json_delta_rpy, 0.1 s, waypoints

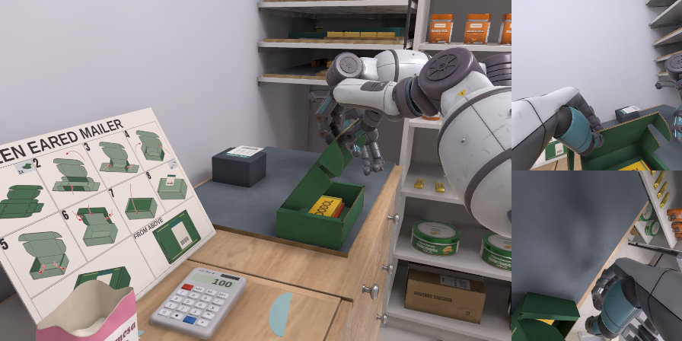R 658 -190 112, -30 82 -49, -40 -57 -71, 52, tips 21 22 153, 30 94 155, 6 94 154. L 665 51 227, 43 -40 -81, -89 -2 -46, 0, tips 22 -47 153, 29 -65 155, 5 -67 154. Base. Camera 466 859 422, 40 -86 -31, -90 -43 1

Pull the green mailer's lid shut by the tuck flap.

{"right": {"position": {"x": 1.8, "y": -0.2, "z": -1.1}, "rotation": {"roll": 0.2, "pitch": -0.5, "yaw": 0.3}, "thumb": {"thumb_x": 0.1, "thumb_y": -0.3, "thumb_z": 0.0}, "middle": {"middle_x": 0.0, "middle_y": 0.1, "middle_z": 0.0}}, "left": {"position": {"x": -27.2, "y": -3.1, "z": -28.4}, "rotation": {"roll": 0.0, "pitch": -5.9, "yaw": -0.2}, "thumb": {"thumb_x": 0.0, "thumb_y": -4.0, "thumb_z": -1.0}, "index": {"index_x": 0.0, "index_y": 2.5, "index_z": -1.0}, "middle": {"middle_x": 0.1, "middle_y": 1.3, "middle_z": -0.7}}, "base": {"forward": 0.6, "left": 0.1, "turn_left": 0.0}}
